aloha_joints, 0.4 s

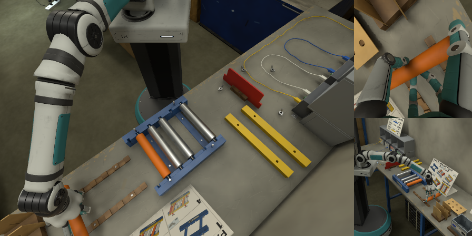R joints 8 76 42 -16 48 -131, 843 -157 69, 23 -24 -94, -64 70 -33, 36, tips 0 -27 146, 103 -33 137, 14 21 146, -14 21 146, -103 -34 138. Torso joints 744. Camera 758 256 721, -43 -10 -90, -9 99 -7
[0.132, 1.321, 0.727, -0.283, 0.845, -2.280, 0.23, 0.000, -0.027, 0.146, 0.103, -0.033, 0.137, 0.014, 0.021, 0.146, -0.014, 0.021, 0.146, -0.103, -0.034, 0.138, 0.744]

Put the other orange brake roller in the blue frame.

[0.076, 1.058, 1.094, -0.235, 0.814, -2.240, 0.13, 0.000, -0.009, 0.137, 0.092, -0.030, 0.144, 0.007, 0.006, 0.138, -0.007, 0.006, 0.138, -0.092, -0.030, 0.144, 0.744]
